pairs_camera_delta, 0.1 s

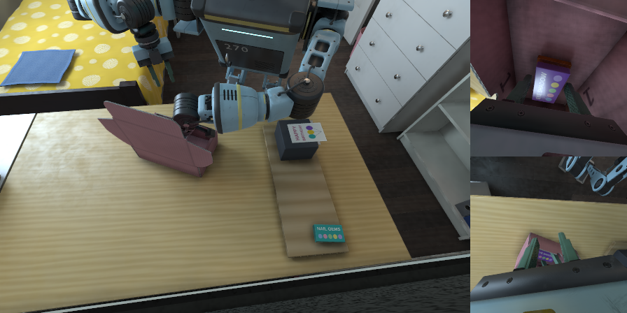R -240 -261 738, 11 62 77, 91 -37 17, 39. L -198 -40 747, -34 39 86, -32 81 -50, 66. Base. Camera 653, 2 -52 -86

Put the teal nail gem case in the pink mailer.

R: position x=+0 y=+0 z=+0 | L: position x=+2 y=-11 z=-18 | base forward=+0 left=+0 turn_left=+0.0
